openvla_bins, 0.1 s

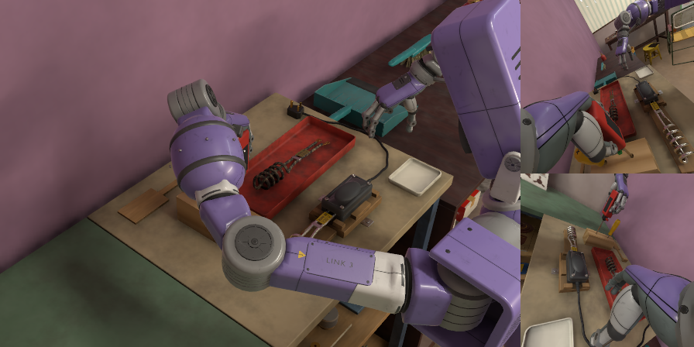R 301 -103 1604, -3 77 64, -98 9 -16, 78, tips 15 0 124, 23 94 126, 6 94 125, -10 40 66. L -47 -25 1359, 4 77 63, -43 59 -69, 35, tips 14 -23 124, 23 -73 126, 3 -74 125, -13 -65 121. Base. Camera 1926, 2 -77 -64

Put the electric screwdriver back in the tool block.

128 128 128 128 128 128 207 128 128 128 128 128 128 128 128 128 128 128 128 128 130 129 128 128 128 53 128 128 128 128 128 128 128 128 128 128 128 128 128 128 128
